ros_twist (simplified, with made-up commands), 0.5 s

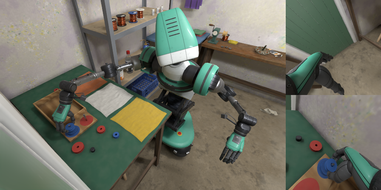R 772 -281 843, 0 0 -100, 97 23 0, 38, tips 15 20 124, 23 74 126, 6 72 125, -10 43 56, -22 42 51. L 311 459 685, 0 0 -100, -100 0 0, 96, tips 15 12 123, 21 -106 124, 4 -106 125, -13 -107 122, -28 -104 102. Base. Camera 895 311 1488, -59 -44 -68, -59 81 -1

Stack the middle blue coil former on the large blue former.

right_twist: {linear: {x: 0.000, y: 0.000, z: -0.024}, angular: {x: 0.00, y: 0.00, z: 0.00}}
right_gripper: {position: 0.022}
right_thumb: {thumb_x: 0.000, thumb_y: 0.000, thumb_z: 0.000}
right_index: {index_x: 0.000, index_y: 0.000, index_z: 0.000}
right_middle: {middle_x: 0.000, middle_y: 0.000, middle_z: 0.000}
right_ring: {ring_x: 0.000, ring_y: 0.000, ring_z: 0.000}
right_little: {little_x: 0.000, little_y: 0.000, little_z: 0.000}
left_twist: {linear: {x: 0.000, y: 0.000, z: 0.000}, angular: {x: 0.00, y: 0.00, z: 0.00}}
left_gripper: {position: 0.096}
left_thumb: {thumb_x: 0.000, thumb_y: 0.000, thumb_z: 0.000}
left_index: {index_x: 0.000, index_y: 0.000, index_z: 0.000}
left_middle: {middle_x: 0.000, middle_y: 0.000, middle_z: 0.000}
left_ring: {ring_x: 0.000, ring_y: 0.000, ring_z: 0.000}
left_little: {little_x: 0.000, little_y: 0.000, little_z: 0.000}
cmd_vel: {linear: {x: 0.000, y: 0.000}, angular: {z: 0.000}}
